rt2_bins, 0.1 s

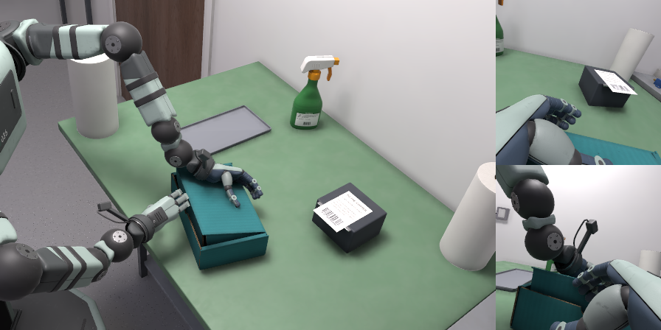R 487 -42 92, 9 82 -56, 81 27 53, 50, tips 12 8 104, 18 71 106, 4 70 105, -11 68 102. L 676 -5 86, 57 -70 -43, -73 -68 13, 65, tips 17 -3 105, 18 -81 105, 3 -81 105, -10 -81 102. Base. Camera 596 -931 1017, 6 75 -66, 99 1 10

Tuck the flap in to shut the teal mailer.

0 125 122 133 128 131 125 92 128 128 128 128 128 128 128 128 128 128 128 128 128 127 127 131 123 128 28 127 129 128 128 128 128 128 128 128 128 128 128 128 128 128
